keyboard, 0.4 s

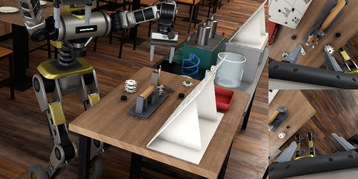R -188 376 1326, 0 100 0, -80 0 -60, 110. L 172 551 1520, 0 100 0, -100 0 1, 72. Base. Camera 741, 4 42 91, 100 -10 0

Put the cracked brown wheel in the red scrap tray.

L> f43 w1
